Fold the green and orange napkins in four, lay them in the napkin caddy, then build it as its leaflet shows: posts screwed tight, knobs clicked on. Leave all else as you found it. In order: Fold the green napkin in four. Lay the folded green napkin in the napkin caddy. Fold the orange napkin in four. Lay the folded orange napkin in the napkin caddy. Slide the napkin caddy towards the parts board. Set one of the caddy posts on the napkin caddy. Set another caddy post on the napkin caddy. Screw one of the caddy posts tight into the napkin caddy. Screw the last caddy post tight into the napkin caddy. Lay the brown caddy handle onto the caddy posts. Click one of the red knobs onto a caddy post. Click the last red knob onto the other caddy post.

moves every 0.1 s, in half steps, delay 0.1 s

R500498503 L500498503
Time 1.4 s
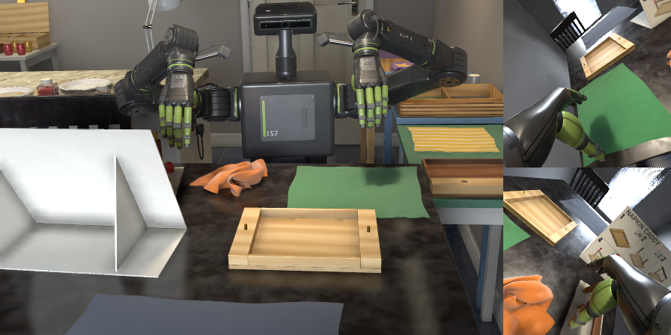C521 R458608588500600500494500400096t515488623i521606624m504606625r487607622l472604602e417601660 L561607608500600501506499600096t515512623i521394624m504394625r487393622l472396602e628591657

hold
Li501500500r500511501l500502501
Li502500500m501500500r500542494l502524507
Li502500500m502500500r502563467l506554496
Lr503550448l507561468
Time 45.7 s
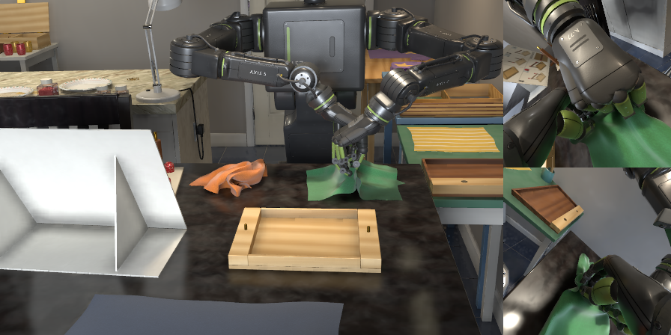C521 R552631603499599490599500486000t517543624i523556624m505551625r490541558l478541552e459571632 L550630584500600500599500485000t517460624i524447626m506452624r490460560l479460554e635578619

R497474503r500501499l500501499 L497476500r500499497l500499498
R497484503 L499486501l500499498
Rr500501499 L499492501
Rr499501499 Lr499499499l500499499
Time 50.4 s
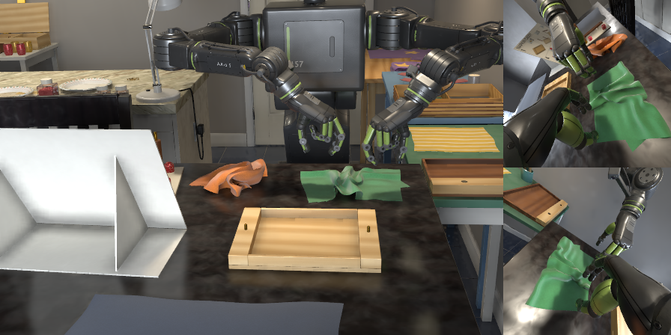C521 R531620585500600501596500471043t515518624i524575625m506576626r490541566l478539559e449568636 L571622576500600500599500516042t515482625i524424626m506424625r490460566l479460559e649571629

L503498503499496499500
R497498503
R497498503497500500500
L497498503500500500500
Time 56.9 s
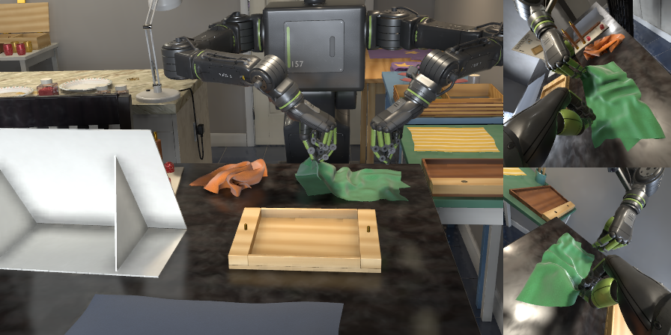C521 R531622581500600500599500486000t514538624i524546624m505547623r490542556l478542551e454573634 L570622578500600500599500512000t515453623i524450625m505451625r490458559l478459554e649572629

Lr500500501l501500500
R500500503 L497500503t500502500i501499500m500498501l500500501
R501506501e506498497 L496508501500498500500t500512502i502489502m500489502r500500502l501501502
R501510501 L493514499500496500500t500525502i502478502m500476503r500500504l501502503
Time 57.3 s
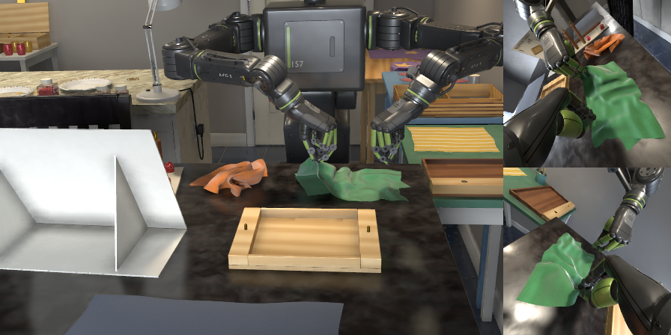C521 R531623581500600500599500486000t514538624i524546624m505547623r490542556l478542551e454573634 L570623578500600500599500512000t515455622i525449626m505450625r490458559l478459553e649572629

R500510500 L493516499500494500500t500529501i500475501m500477501r500502506l500501505
R501512501500498500500 L493514499500494500500t500520500i500484500m501482499
R503512500 L492514500500496500500i498491498r500501503
R503512500499498499500 L492514500499496499500t500502500r500500502l500500501
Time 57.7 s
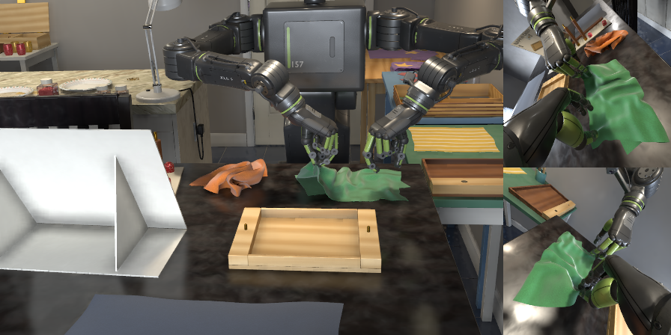C521 R532626580500600501599500487000t514538624i524546624m505547623r490542556l478542551e455574633 L569626577500600500599500516045t515484624i526424627m505424626r490460565l478461558e648574628

R501512501 L494514500499494499500
R501510501500498500500 L494514500500494500500
R501510501 L493516499500494500500t500499500m501501499
R504512501 L493516499500494500500
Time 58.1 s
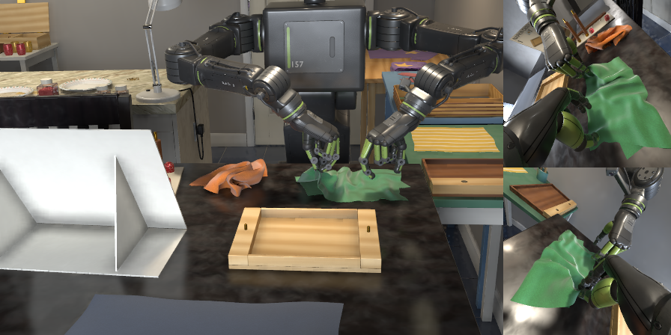C521 R533628580500600500599500488000t514538624i524546624m505547623r490542556l478542551e456575633 L568630577500600500598500519048t515485624i524422626m505421626r490460566l478461559e648575628

R503512500 L494514500i499501500
R501508501500498500500 L494512500499496501500
hold
hold
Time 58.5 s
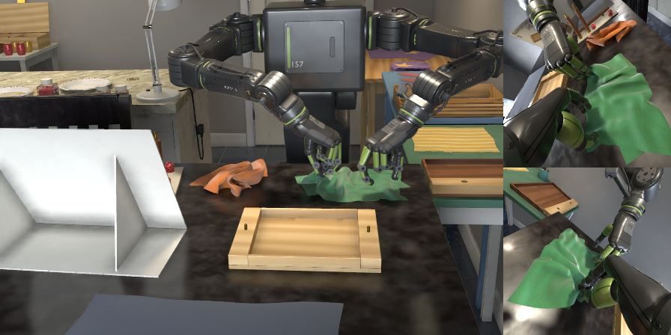C521 R533631580500600501599500489000t514538624i524546624m505547623r490542556l478542551e457577633 L567633576500600500597500523047t515484624i524422626m506422625r490460566l478461559e647576628

R497498503
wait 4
R497498503
hold
hold
L497508503
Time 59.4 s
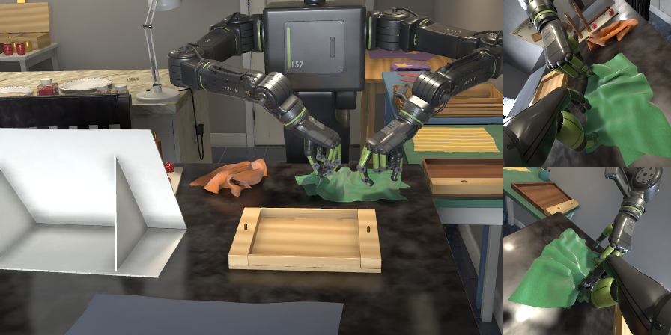C521 R533631580500600501599500489000t514538624i524546624m505547623r490542556l478542551e457577633 L567633576500600500597500523046t515484624i523423626m506422625r490460566l478461559e647576628

L499520501
L500524503
L499524504
L499524504e492506494
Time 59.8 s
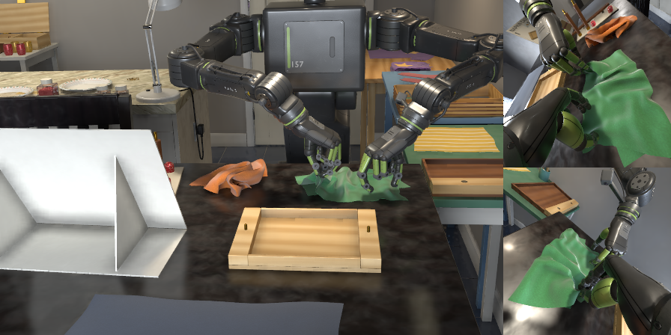C521 R533631580500600501599500489000t514538624i524546624m505547623r490542556l478542551e457577633 L567638576500600500597500523046t515484624i523423626m506422625r490460566l478461559e647578628

L497522503
L499512501
L500506503500500497500i500499500
Li500498500
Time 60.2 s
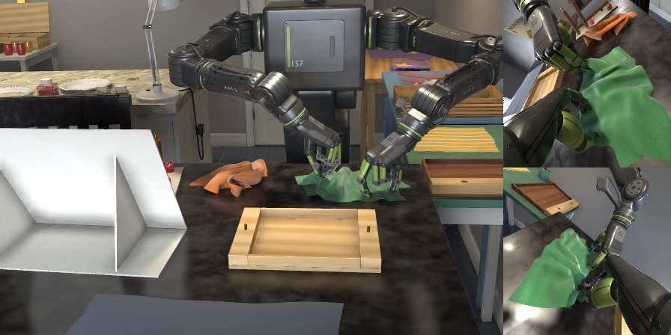C521 R533631580500600500599500489000t514538624i524546624m505547623r490542556l478542551e457577633 L566641576499600500597501523046t515484624i523424625m506422625r490460566l478461559e646579627

hold
Lt500495500i500504500m500504500
hold
Li500504500m500504500
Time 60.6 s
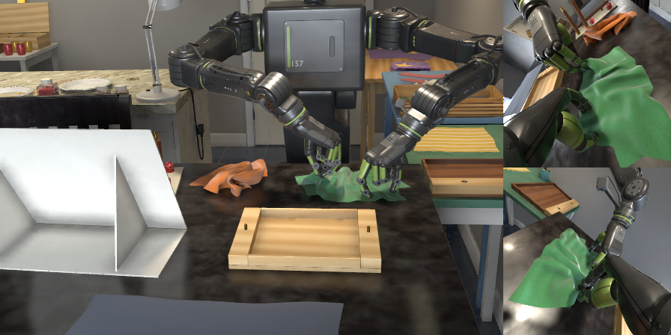C521 R533631580500600501599500489000t514538624i524546624m505547623r490542556l478542551e457577633 L566641576499600500597501523043t515482624i524424625m506424625r490460566l478461559e646579627

Lt500496500i500504500m500504500
Lt500496500i500504500m500504500
Lt500496500i500504500m500504500
Lt500496500i500504500m500504500
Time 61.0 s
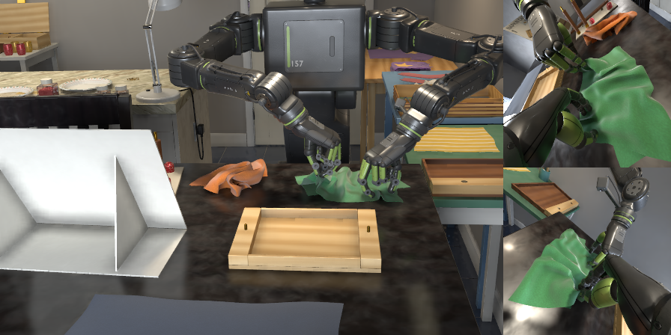C521 R533631580500600501599500489000t514538624i524546624m505547623r490542556l478542551e457577633 L566641576500600500597501524034t515478624i524428625m506430625r490460566l478461559e646579627

Lt500496500i500504500m500504500
Lt500495500i500504500m500504500
Lt500495500i500499500m500504500
Lt500495500m500504500
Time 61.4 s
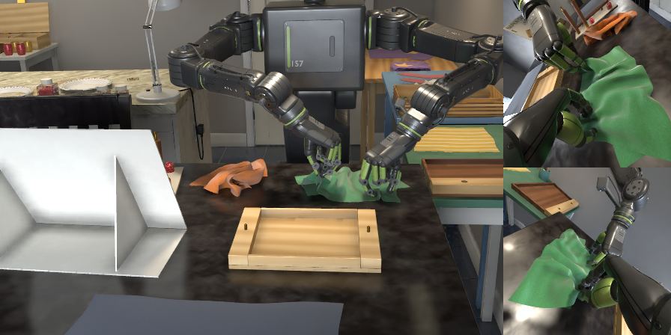C521 R533631580500600500599500489000t514538624i524546624m505547623r490542556l478542551e457577633 L566641576500600500597500524028t515476625i524431625m506434625r490460566l478461559e646579627

Lt500494500m500504500
Lm500504500
Lt500493499m500504500
Lt500493499m500504500
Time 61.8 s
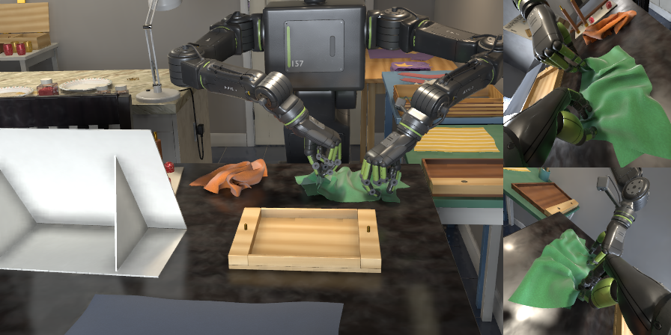C521 R533631580500600500599500489000t514538624i524546624m505547623r490542556l478542551e457577633 L567641576500600500597500524024t515473625i524429625m506439625r490460566l478461559e646579627

Lm500504500
Lt500495499m500505500
Lt500495500m500505500
Lm500505500
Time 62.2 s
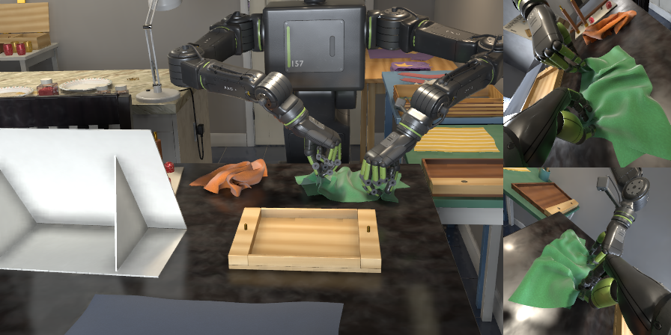C521 R533631580500600501599500489000t514538624i524546624m505547623r490542556l478542551e457577633 L566641576500600500597500523015t514468624i524430625m506445625r490460566l478461559e646579627

Lt501496500m500505500
Lt501494500m500505500
Lt500494500m500506500
Lt500493499
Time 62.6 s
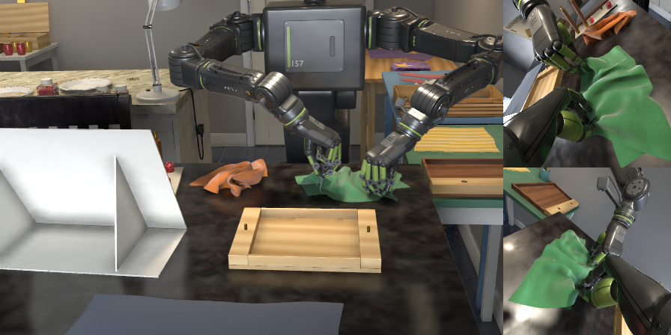C521 R533631580500600500599500489000t514538624i524546624m505547623r490542556l478542551e457577633 L567640576500600500597500524011t515466626i524429625m507450626r490460566l478461559e646579627

Lt500491499
Lt500490499
Lt501489497i500503500m499505498
R499498501 Lt502476491i499510498m498511494r500500497l501500498
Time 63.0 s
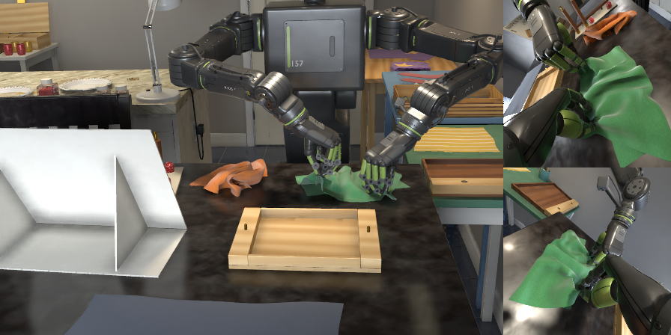C521 R533631580500600500599500489000t514538624i524546624m505547623r490542556l478542551e457577633 L566640576500600499597500523008t515464626i524430625m507451626r490460566l478461559e646579627

Lt504466483i498515496m497516490
Lt505463481i498514496m497517489r500500497l501499497
Lr500500497
Lt501471484r500500497l501500498
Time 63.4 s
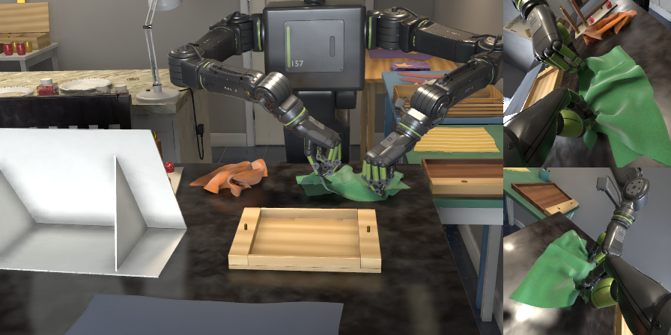C521 R533631580500600501599500489000t514538624i524546624m505547623r490542556l478542551e457577633 L566641576500600499597500523000t519455623i522441623m506453625r490460563l479460556e646579627

Lr500500497l500500498
Lt499476486r500500497l500500498
Lm499507495l500500498
Lt499478487r500499497l500499498
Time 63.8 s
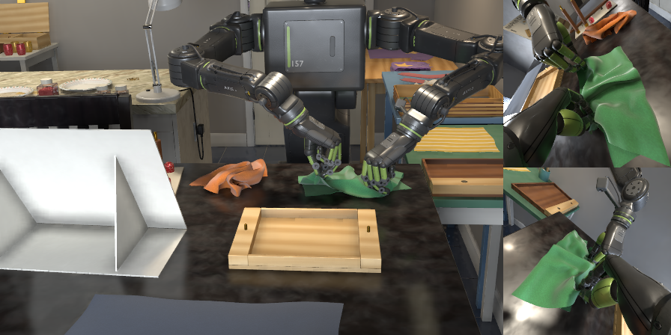C521 R533631580500600500599500489000t514538624i524546624m505547623r490542556l478542551e457577633 L566641576500600500597500523000t520449621i523437624m504466617r491460559l479460554e646579627

Lm500502499l500499498
R497494503 L501496504m500501500
R496490504499502499500 L503486506500502500500r499499499l500499499
R494484506499504499500 L503470506
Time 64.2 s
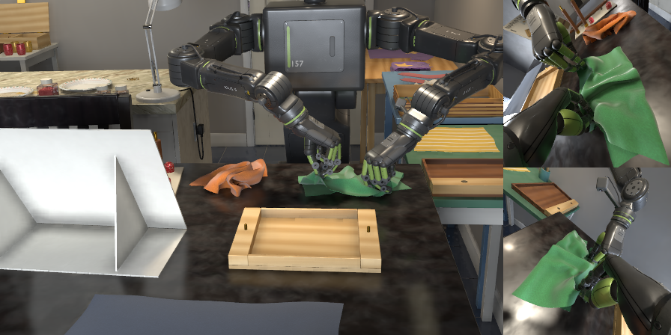C521 R533631580500600500599500489000t514538624i524546624m505547623r490542556l478542551e457577633 L567640576500600500597500523000t519447620i523436624m504467617r490459557l479459552e647579628

R494480506500504500500 L504458507500504500500r499499499
R496478507500504500500 L506454509500504500500r500499499
R493478507500504500500 L506454509500504500500
R493478507500504500500 L507454507500504500500r500499499
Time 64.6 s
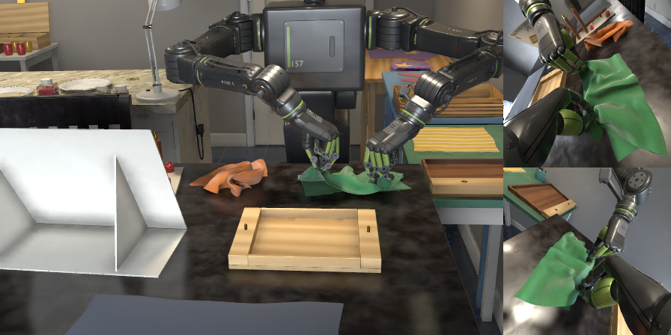C521 R532627580500600500599500486000t514538624i524546624m505547623r490542556l478542551e455575634 L568632577500600500598500521000t519447620i523436624m504467617r490458556l478458551e648576629

R493480507500504500500 L506454506501506499500
R493482504500504500500 L504460507
R496484504500504500500 L503468506500502500500
R496490504 L501480504500502500500
